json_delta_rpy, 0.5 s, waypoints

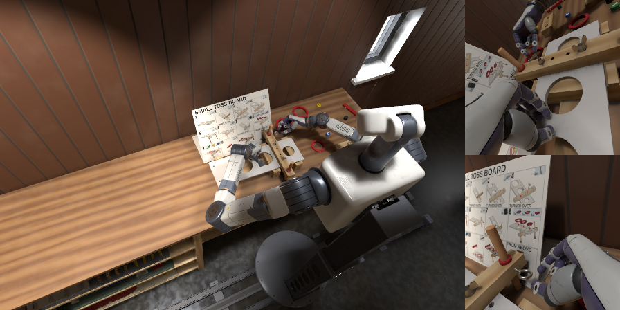R 580 -106 86, -6 76 -65, 97 20 15, 4, tips 15 34 124, 16 61 125, 6 44 74, -10 40 66, -21 39 60. L 480 111 80, 5 -10 -99, -49 86 -11, 13, tips 16 -33 124, 21 -61 126, 4 -61 125, -13 -62 122, -27 -64 109. Base. Camera -200 616 1362, 48 -27 -84, -40 -91 6

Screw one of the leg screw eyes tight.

{"right": {"position": {"x": 1.8, "y": 6.4, "z": -3.0}, "rotation": {"roll": -5.6, "pitch": -31.5, "yaw": 29.8}, "thumb": {"thumb_x": 0.3, "thumb_y": -0.1, "thumb_z": 0.0}, "index": {"index_x": -0.6, "index_y": 0.0, "index_z": 0.0}, "middle": {"middle_x": 0.0, "middle_y": -0.1, "middle_z": 0.0}, "ring": {"ring_x": -0.1, "ring_y": 0.1, "ring_z": -0.7}, "little": {"little_x": 0.3, "little_y": 0.0, "little_z": 0.0}}, "left": {"position": {"x": -1.1, "y": 2.8, "z": -18.2}, "rotation": {"roll": 0.4, "pitch": -0.3, "yaw": -0.1}, "grip": 0.28, "thumb": {"thumb_x": -3.4, "thumb_y": 14.1, "thumb_z": 2.2}, "index": {"index_x": 0.0, "index_y": -1.2, "index_z": 0.0}, "middle": {"middle_x": 0.0, "middle_y": 0.2, "middle_z": -0.7}, "little": {"little_x": 0.1, "little_y": 0.0, "little_z": 0.0}}, "base": {"forward": -0.1, "left": -0.1, "turn_left": 0.0}}
